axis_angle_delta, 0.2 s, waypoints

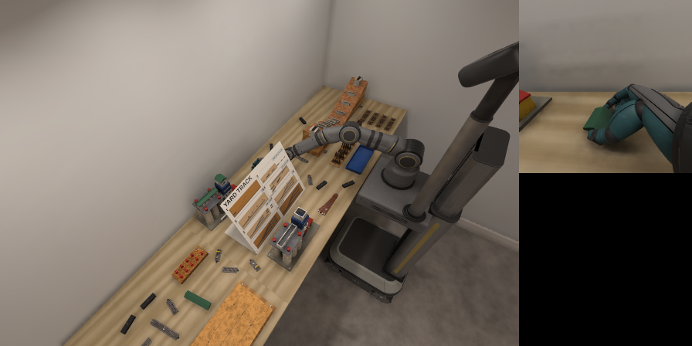R 693 298 16, 20 72 -67, 96 -27 0, 27, tips 13 11 104, 13 65 105, 5 37 62. Base. Camera 50 980 1091, 44 -48 -76, -80 -60 -8

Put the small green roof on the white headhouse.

position: 0.0 0.0 0.1; gripper: 1.1; thumb: 0.1 1.1 -0.1; index: 0.1 -1.0 -0.1; middle: 0.0 0.0 -0.3
base: 0.0 0.0 0.0
